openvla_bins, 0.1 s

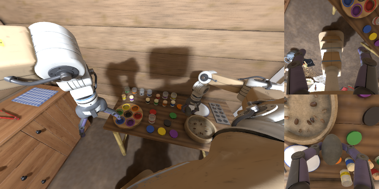R 347 133 721, -1 74 67, -98 -14 15, 35, tips 0 -26 145, 0 26 145. L -165 127 391, 0 74 67, 85 -35 39, 126, tips 0 75 146, 0 -74 147. Base. Head -32 42. Camera 677, 0 -74 -67

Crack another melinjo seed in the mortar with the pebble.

130 134 143 127 130 129 40 128 128 128 128 128 128 128 128 128 128 128 128 255 128 128 128 128 128 128 128 128 128 128 128
